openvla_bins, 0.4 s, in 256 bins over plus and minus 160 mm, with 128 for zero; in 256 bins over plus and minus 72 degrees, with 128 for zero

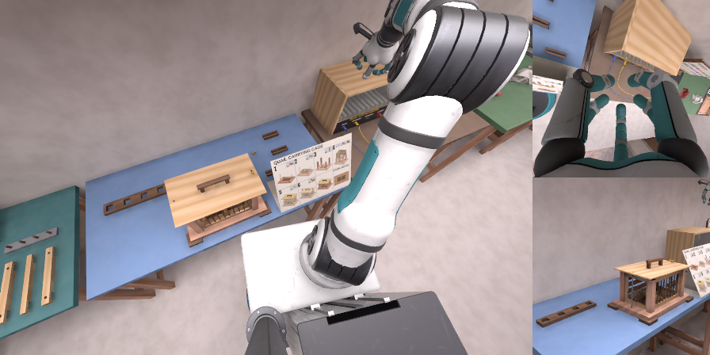R 378 -408 756, 14 2 99, 99 8 -15, 43, tips 0 -29 147, 28 -9 147, 17 24 146, -18 24 147, -28 -9 147. Base. Camera 1004, 0 -50 -87

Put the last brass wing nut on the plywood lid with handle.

95 130 159 127 126 124 69 128 128 128 128 128 128 128 128 128 128 128 128 128 128 128 128 128 128
